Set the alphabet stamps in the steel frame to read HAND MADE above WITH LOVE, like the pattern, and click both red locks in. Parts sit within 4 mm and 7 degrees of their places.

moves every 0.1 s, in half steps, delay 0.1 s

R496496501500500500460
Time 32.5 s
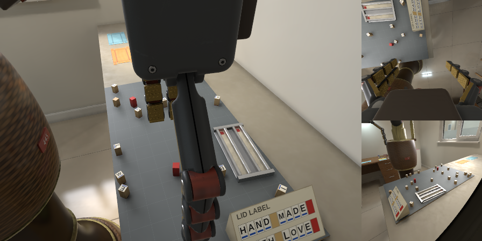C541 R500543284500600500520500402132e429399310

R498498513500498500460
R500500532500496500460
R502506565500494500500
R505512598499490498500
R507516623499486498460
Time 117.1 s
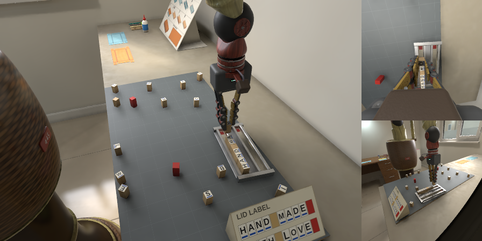C541 R533604372508600502597492522017e471447354

R499528496
R499528496
R499522496
R499516496
R497512497
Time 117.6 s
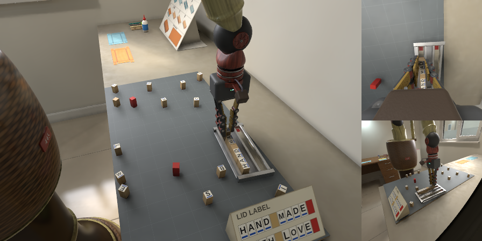C541 R534611372508600502597492522017e473452355

R497512497
R501508496499500503500
R502504495498500507500
R501502496498500507500
R501500497499500504500
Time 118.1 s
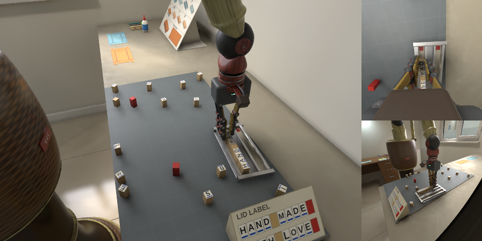C541 R534614371504600501597496522017e475456355

hold
hold
R497498497500500500510
hold
hold
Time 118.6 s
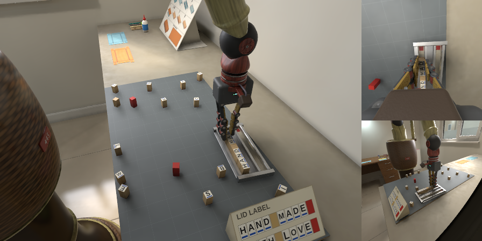C541 R534614371503600501597497522017e475456355

hold
hold
hold
hold
hold
hold
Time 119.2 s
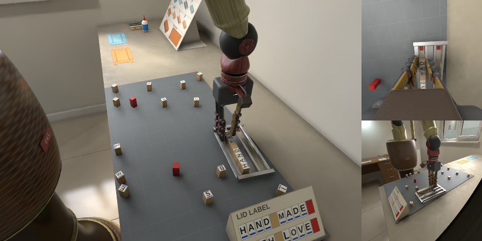C541 R534614371503600500597497522028e475456355

R499480498
R494462496
R477440483500492500500
R448432465500480500500
R417444444500468500500
R393468429501462502500
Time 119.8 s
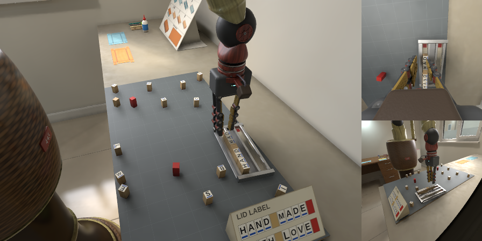C541 R530604368503600501596497528028e471446352

R379490421499456503500
R381496421499454503500
R381498421497452503500
R381498421497450503500
R379498421497450503500
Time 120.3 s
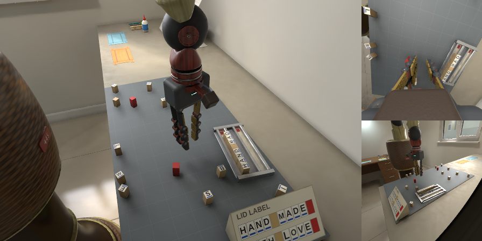C541 R501600350502600501579497561028e461433342

R379500421499452503500
R382504425499456503500
R390510428499460503500
R410518443499468503500
R434528457499476503500
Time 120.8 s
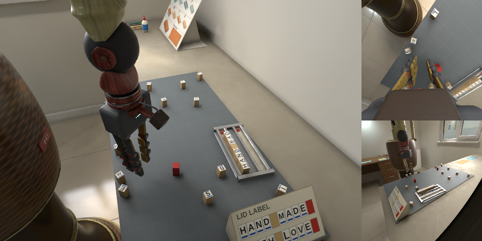C541 R470602330501600500546499589028e452430328

R462528477500484500500
R482524490500492500500
R495510498500496500500
hold
R498496501500500500500
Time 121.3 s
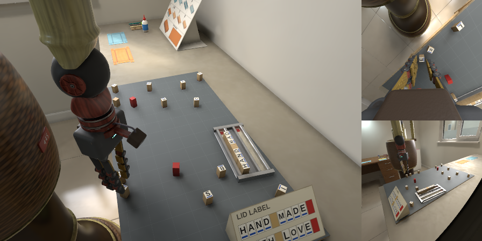C541 R463608325500600500537500593028e455434325

hold
hold
Re477504500
Re477506500
hold
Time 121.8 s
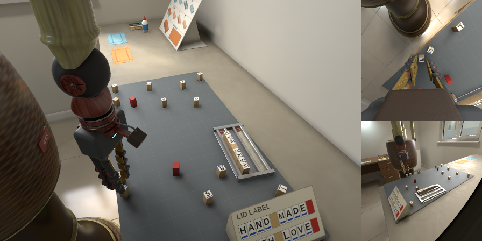C541 R463608325500600500537500593028e454434325

hold
hold
hold
hold
R500498500
